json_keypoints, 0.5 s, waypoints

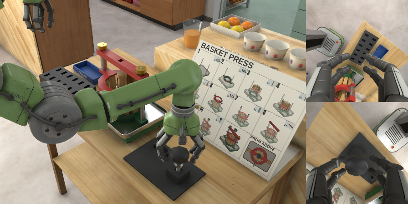R 454 -285 98, 0 0 -100, -73 68 0, 59, tips 19 -38 147, 18 38 147, -18 38 147, -18 -38 147. L 400 377 284, 0 0 -100, 83 55 -1, 32, tips 18 24 147, 18 -24 146, -18 -24 147, -18 24 147. Base. Camera -22 -709 728, 54 61 -58, 75 -66 1
{"right": {"points": [454.5, -285.8, 218.4, 483.2, -312.5, 98.3, 425.2, -258.3, 98.6], "thumb": [18.6, -37.6, 146.6], "index": [18.4, 37.8, 146.6], "middle": [-18.4, 37.8, 146.8], "ring": [-18.4, -38.0, 146.7]}, "left": {"points": [400.5, 377.4, 404.3, 421.7, 391.7, 284.1, 378.0, 362.6, 284.4], "thumb": [18.2, 24.1, 146.7], "index": [18.4, -24.3, 146.3], "middle": [-18.4, -23.9, 146.5], "ring": [-18.4, 23.9, 146.9]}, "base": [0.0, 0.0, 0.000]}

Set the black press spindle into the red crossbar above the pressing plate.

{"right": {"points": [454.8, -285.0, 218.8, 473.4, -303.4, 98.8, 435.0, -267.4, 98.8], "thumb": [18.6, -24.1, 145.7], "index": [18.4, 22.5, 145.2], "middle": [-18.4, 22.5, 145.4], "ring": [-18.4, -22.6, 145.2]}, "left": {"points": [399.9, 378.5, 404.2, 421.2, 392.4, 284.1, 377.5, 363.4, 284.4], "thumb": [17.9, 24.2, 146.7], "index": [18.4, -24.0, 146.2], "middle": [-18.4, -25.0, 146.6], "ring": [-18.4, 23.8, 147.0]}}
